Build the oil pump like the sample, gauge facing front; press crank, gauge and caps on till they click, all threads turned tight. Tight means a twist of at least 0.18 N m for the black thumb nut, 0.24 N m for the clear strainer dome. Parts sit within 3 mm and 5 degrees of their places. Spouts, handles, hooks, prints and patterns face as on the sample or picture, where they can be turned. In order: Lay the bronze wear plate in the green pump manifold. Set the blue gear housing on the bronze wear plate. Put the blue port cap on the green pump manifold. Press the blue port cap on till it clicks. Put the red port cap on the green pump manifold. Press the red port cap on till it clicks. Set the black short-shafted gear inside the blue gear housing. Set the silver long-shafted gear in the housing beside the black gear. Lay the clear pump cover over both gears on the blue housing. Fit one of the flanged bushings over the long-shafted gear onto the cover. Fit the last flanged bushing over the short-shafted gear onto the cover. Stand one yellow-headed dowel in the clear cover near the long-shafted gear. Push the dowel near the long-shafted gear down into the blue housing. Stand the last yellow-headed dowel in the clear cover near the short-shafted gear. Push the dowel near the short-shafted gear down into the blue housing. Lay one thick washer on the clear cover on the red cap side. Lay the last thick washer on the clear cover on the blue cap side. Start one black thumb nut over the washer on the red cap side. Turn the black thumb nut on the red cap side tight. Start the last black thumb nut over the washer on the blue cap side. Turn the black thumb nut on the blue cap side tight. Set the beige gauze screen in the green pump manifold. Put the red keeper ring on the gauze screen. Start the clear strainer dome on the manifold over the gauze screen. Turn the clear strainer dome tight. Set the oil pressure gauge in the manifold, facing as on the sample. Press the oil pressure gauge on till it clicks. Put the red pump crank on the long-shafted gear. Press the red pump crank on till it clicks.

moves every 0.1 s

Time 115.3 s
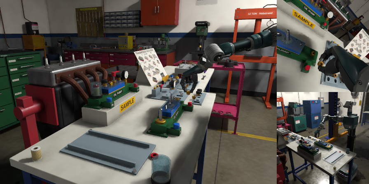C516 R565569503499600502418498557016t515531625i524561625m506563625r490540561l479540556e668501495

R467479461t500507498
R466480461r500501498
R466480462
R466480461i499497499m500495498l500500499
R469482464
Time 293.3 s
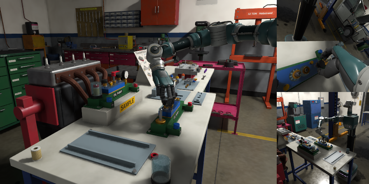C516 R531570455500600499541499409035t515521624i524571625m506572625r490541563l478539557e595500492

R501499499500445500500r500500502l501499503
R501500500501445500500r500500502
R501500500501445500500r500500502e468493477
R501499500501445501500r500499501l500500501
R500499500501445501500e477481480
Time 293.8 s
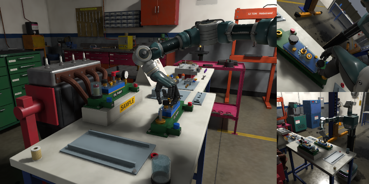C516 R531570456500600498599500484035t515521624i524571625m506572625r490541566l479539559e579499481

R501500500501445501500
R500499500501445500500
R501500500501445500500
R500499499501445501500e501484499
R500499499500446501500
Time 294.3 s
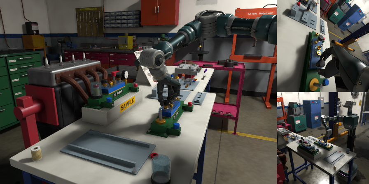C516 R531569456499600500567501574035t515521624i524571625m506572625r490540566l479539560e575490477

R500499499500446500500
R501500499500446500500
R500500499500446500500
R500499499500446500500
R500499499500445500500
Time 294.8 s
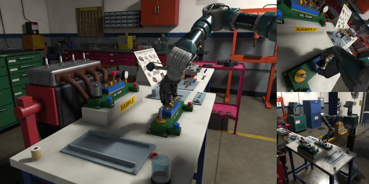C516 R530570456500600500486501599035t515521624i524571625m506572625r490540566l479539560e584483483

R500499498500445501500e541499526
R500500498499446501500e549510529
R501500499499446500500e554517528
R501500499500446501500e556518525
R500499499500446501500
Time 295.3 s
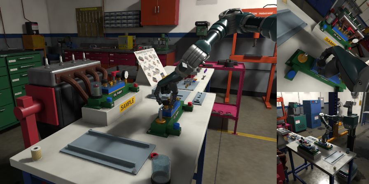C516 R531570456501600500406501534035t515521624i524571625m506572625r490540566l479539560e608486496

R499499499499452501500
R499499499499461501500
R500500500499467500500
R499499500500473500500
R498498500500485501500e496486496
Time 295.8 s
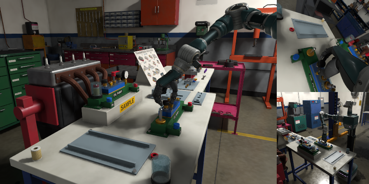C516 R530570456501600500404501472035t515521624i524571625m506572625r490540566l479539560e616481498

R500499499500495501500
hold
hold
Rt500504500i499496500m500497500
Rt500505500i499495500m500496500
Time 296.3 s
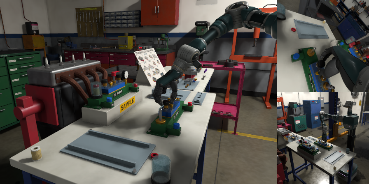C516 R530569456500600500405500470032t515523624i524569625m506570625r490540566l479539560e616479497

Ri500495500m500496500
Rt500504500i500495500m500496500
Rt500499500i500495500m500496500
Ri500495500m500496500
Ri500500499m500496500
Rt501505499i500497499m500499499
R501500499t501511498i499495499m500497499r500500498l500501498
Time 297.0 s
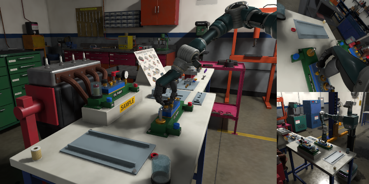C516 R530569456500600500405500470025t515524624i524564625m506564625r490540566l479539560e616479497

Rt501514497i499493499m500496498r500500497l501500497
R501500498500503500500t501512497l501501497
R501500498500511500500i499493498m499494498r500500497l501501497e505516504
R501500498500522499500r500500497e510530508
R501500499500535499500t502512498l500500498e504535506
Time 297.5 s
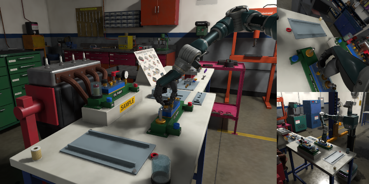C516 R530570456500600500402500480022t514527624i524563626m506564625r490540562l479540556e618486499

R501500499501545500500t502514497i498492498m500493498r500500497l500500498
R501500499501552500500t502515496i498490497m500492497l500500498
R500500499501555500500t502516496r500501497l500501498
R501500499501556500500l500501498
R501500499501556500500e451507480
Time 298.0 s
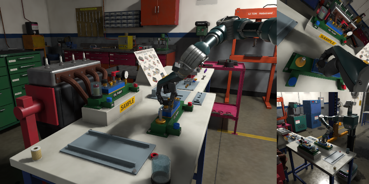C516 R530569456500600499427500569021t515527624i524563626m506564625r490541558l479541552e604495496

R501500498501557499500r499501499l500501499
R501500498501557499500
R502500498500556499500
R502500498500556499500r500501499
R502500498500556498500
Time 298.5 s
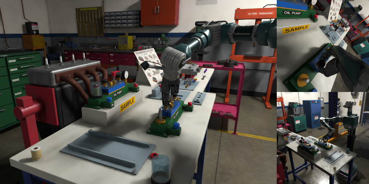C516 R530570456499600499520501598021t515527624i524563626m506563625r490542557l478542551e584501485

R502500497500556499500
R501500497501556500500
R501500497501556500500
R501500497500556500500
R501500497500556500500e493469496
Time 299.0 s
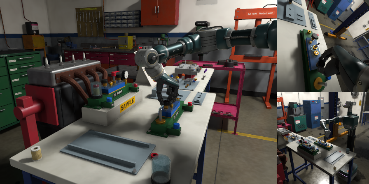C516 R531570456500600500594500535021t516527624i524563626m506563625r490542556l478542551e578507479

R501500497500556500500t499516495i498489496
R500499498500556500500m500495498e509484508
R501500498499556500500
R500499498500556501500
R500499497500556501500
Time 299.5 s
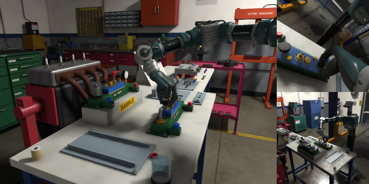C516 R531570456500600500580500440021t515526624i524562625m506563625r490542556l478542551e583500484

R500499497500556500500
R500499498500556500500
R499499498500556500500e544496522
R499499498500556500500
R499500499500556500500
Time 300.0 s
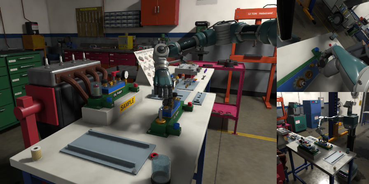C516 R531570456501600500492500400021t514526624i524562625m506563625r490542556l478542551e604499496

R500499499500552501500
R500500499501547501500t502516496i499492498m500496499
R499500499500537500500t503517495i498491497m500494498
R499499499499521500500
Rt503516496i498492497m500495498
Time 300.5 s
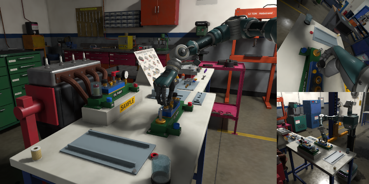C516 R530570456500600500428500431021t514527624i524562625m506563625r490542556l478542551e617493500

Rt502514497i499493498m500496499r500501499l500500499
Ri499492498
Rt501509498i499495498m500497499
R500499498501499500500t500502500i499499500m500499500r500499501l500500501
R501500498501497500500t500499500i500501500m500501500
R501500499500493500500t500499500i500501500m500502500
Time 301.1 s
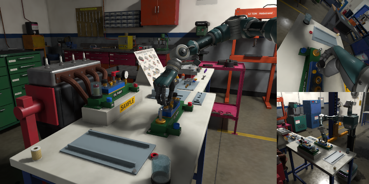C516 R530570456500600500429500430024t514525625i524563626m506564625r490542556l478542551e617493500

R501500499500488500500t500499500i500502500m500503500
R501500498500479500500t500498500i500503500m500503500
R501500498500469500500t500495500i500508500m500506500r500499502l501499502
R500499498500457500500t500497500i500507500r500500504
R500499498500449500500t501499500m500504500r500499503l501498505e461509488
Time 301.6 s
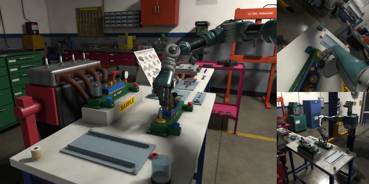C516 R531570456500600500467500406034t514521625i524570626m506570625r490541558l478541553e610498498

R500499498499445500500i500501500r500499506
R501499498499445500500l500500503
R502499498500445501500r500499505l500500502
R502500499501445501500r500500502l500500502
R501500500501445500500r500500502e462496475
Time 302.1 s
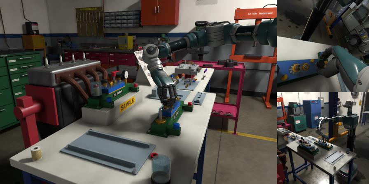C516 R531570456499600499560500420035t515521625i524572626m506572625r490540565l478540558e589501488

R500500500501445500500
R500499499501445500500
R501499499501445500500l501499501e477487480
R501499500501445500500e482481483
R501499500501445501500
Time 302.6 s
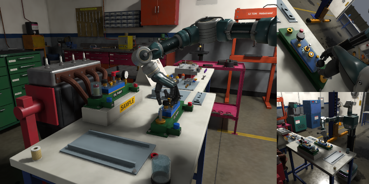C516 R531570456500600499600500506035t515521625i524571626m506572625r490540566l479539559e576495478

R501500500501445501500
R500500500500445500500e499485497
R500499499500445500500
R500499499500446500500
R501499499500446500500
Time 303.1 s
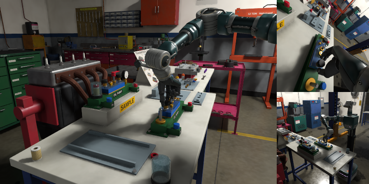C516 R531570456500600499550501587035t515521625i524571626m506572625r490540566l479539560e577487478

R500499499500446500500
R500499499500446501500
R500500499500446501500
R500500499500445500500
R500500498500445500500e546508529
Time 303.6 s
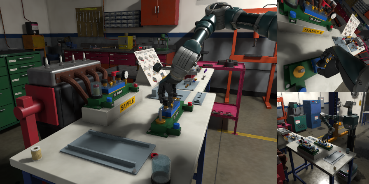C516 R531570456500600500465501593035t515521625i524571626m506572625r490540566l479539560e590481487

R500499498500446501500e553516530
R500499499499446501500e558519528
R500499500499446501500
R500499500499449501500
R500499499500458501500
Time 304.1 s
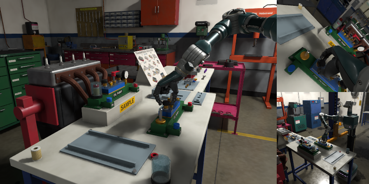C516 R531570456501600500401501514035t515521625i524571626m506572625r490540566l479539560e614486498

R499499499500465501500
R499500499499469500500
R499499500499479500500
Re496491497
hold
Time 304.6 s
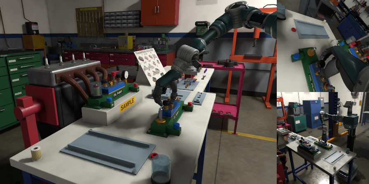C516 R530570456500600500405500470035t515522625i524571626m506572625r490540566l479539560e615479497

hold
hold
hold
Rt500505500i500495500m500496500
Rt500506500i500494500m500495500
Ri500494500m500495500
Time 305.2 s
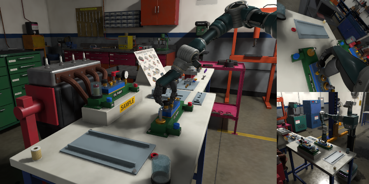C516 R530570456501600500405500470027t515525625i524567626m506568625r490540566l479539560e615479497

Rt500502500i500494500m500495500
Rt500500499i500494500m500495500
Ri500499500m500495500
Rt500510498i499495499m500497499r500500499
Rt502522494i498491496m500493496r500500497l500500498
Rt502527492i498488496m500491495
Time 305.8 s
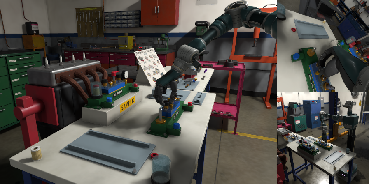C516 R530570456501600500405500470023t515526624i524563626m506564626r490540566l479539560e615479497

Rt502522493i498490496m500492496r500500497l501500497
R500499498500503501500i498488496m499491496r500500497
R500499498500512500500t502522493m499490496r500500497l501501497e507517505
R501500498500524500500t502523493r500500497e509533507
R501500499501536500500t503525492i498487496m500489496r500500497l500500498e504536506
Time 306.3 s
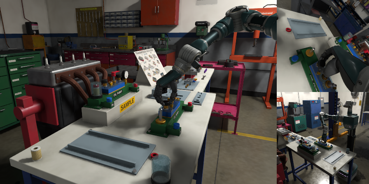C516 R530570456501600499401501487021t514528624i524563625m506564625r490540561l479540555e617486499

R500499499501545500500t504526491r500500497l500500498
R500499499501550500500t504528489i497485494m500487494l500500498
R500500499501553500500i497484494m499486494r500501498l500501498
R500500499501554500500e456506486
R501499499500553500500l500501499
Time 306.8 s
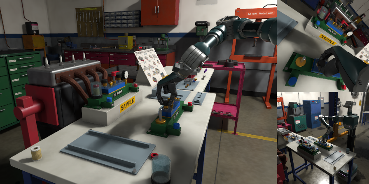C516 R530570456500600499427500568020t515528624i524562625m506564625r491541558l479540552e604494496

R501499499500553499500t504529489r499501499l500501499
R501499499501553499500
R501500498501553499500
R502500498500553499500r500501499
R502499498500553499500
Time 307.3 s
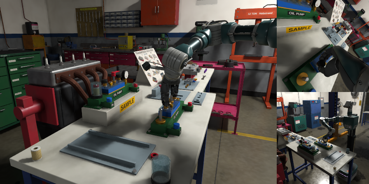C516 R530570456499600499513501599020t515529624i525563625m505564625r490542557l478541551e585500485

R502499498500553499500
R502499498501553499500
R502499498501553499500
R501499498500553500500
R501499498500553500500
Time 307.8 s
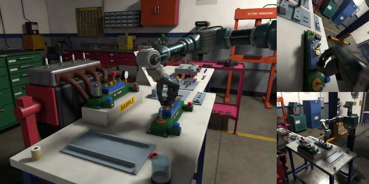C516 R531570456500600500588500547020t516528624i525563625m505563625r490542556l478541551e578507480

R501499497500552500500e495466497
R501499497500552500500
R501499498501553501500
R501499498500548500500
R501499498500530500500
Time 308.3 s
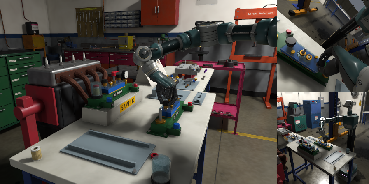C516 R531570456500600500591500458020t517528624i525563625m505562625r490542556l478541551e581501482

hold
hold
R501499497499503500500t501529489m500489495r500501500e498488499
R501499497500522500500e509489507
R501499497500543501500
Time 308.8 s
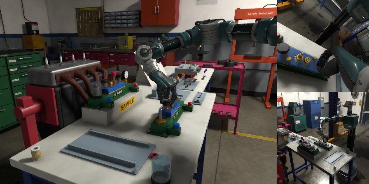C516 R531570456501600500579500438020t517528624i525563625m506562625r490543556l478541551e583498484

R501499498500555501500
R501499498500558500500
R500499497500558500500
R500499497500554501500
R500499497500535501500e528492510
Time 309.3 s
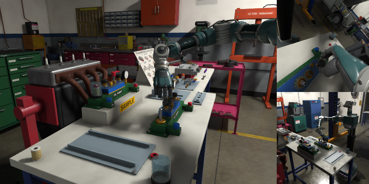C516 R531570456501600500491500400020t512528624i525561625m506564625r490543556l478541551e604498496

R499499497500514501500
Rt509529490m500486494
hold
R499499498500503501500
R499499498501522501500t510530489
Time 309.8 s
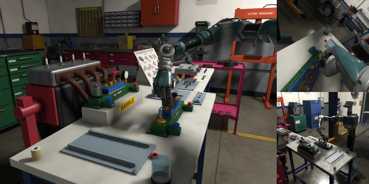C516 R531570456501600499477499403020t511527624i525561625m507563625r490543556l478541551e607496497

R499499498501539501500
R499498498501532501500
R499499498500514501500
Rt513530489
hold
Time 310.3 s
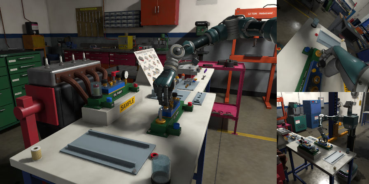C516 R531570456501600499442500419019t509528624i525560625m507564625r490543556l478541551e614493499

Rt511524493i497490497m499489496
R499499499501499501500t504508499i499497499m500496499
R499499499501498501500t500499500i500501500m500501500
R499499499501498501500t500499500i500501500m500501500
R499499499501497501500t500499500i500502500m500502500
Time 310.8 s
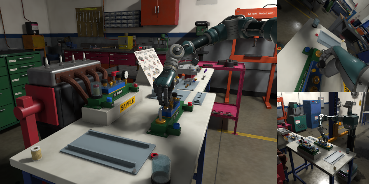C516 R531570455501600499444500417023t509525624i525561625m507565625r490543556l478541551e614493499

R499499499500495501500t500499500i500503500m500503500
R500499499500490501500t501496500i500508500m500506500r500499501l500499501
R501500499500482501500t504496500i499510500r500498504l501498503
R501499499501474500500t505497500i499507500r500499503l500498505
R501500499501462500500t504500500r500499507
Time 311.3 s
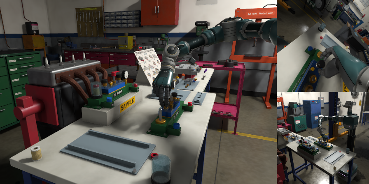C516 R530570456500600500466500406036t512521624i524571625m507571625r490541559l479539554e610496498

R501500498500452500500t502501500
R501500498500448500500t501501500m499500500l501500502
R501499498500447500500t501501500r500500502e457503479
R501499499500447500500r500500502l500500502
R501499499500446500500l500500502
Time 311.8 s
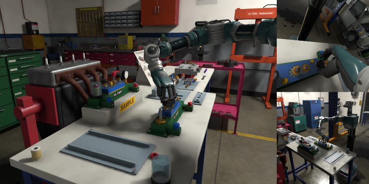C516 R530570456500600499553500415035t514522624i524571625m506571625r490541565l479539557e590498489

R501500499501446500500
R501500500501447500500
R501499500501447500500l500500501e478493481
R501499500501447501500
R501499499501447501500e487485487
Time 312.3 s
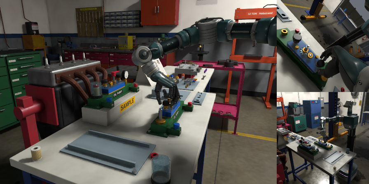C516 R531570456500600499600500494035t515522624i524571625m506571625r490541566l478539559e577496479

R501499499501447500500e489476487
R500499499500447500500
R500499500500447500500
R501500500500447500500
R501500500500447500500
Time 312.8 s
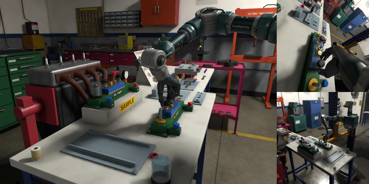C516 R531570456500600500562500578035t515522624i524571625m506571625r490541566l478539560e576487477

R500499499500447500500
R500499499500447500500
R500499498500447501500
R501500498500448501500
R501500498500448500500e539504527
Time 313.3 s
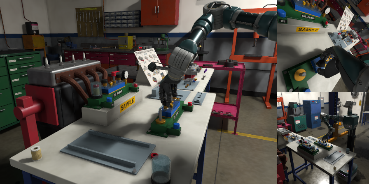C516 R530570456500600500472500596035t515522624i524571625m506571625r490541566l478539560e586480484

R500499499500447500500e547513530
R500499499500447501500e554518531
R500499499500451501500e551517525
R500500499500469501500
R499499499500488501500
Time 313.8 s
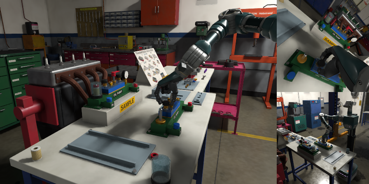C516 R531570456500600500410500543035t515522624i524571625m506571625r490541566l478539560e608487497

hold
hold
R501500500t500503500i500498500m500497500
Rt500505500i500496500m500495500
Rm500495500
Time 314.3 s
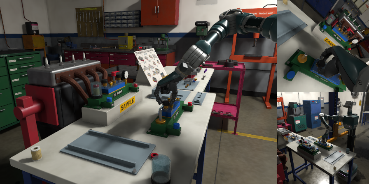C516 R530570456500600500409500542030t515524624i524570625m506569625r490541566l478539560e609487497

Rt500504500i500496500m500495500
Rt501500500i500496500m500495500
Rt500499500i500496500m500495500
Ri500496501m500500499
Rt500502499i499500500m500498499
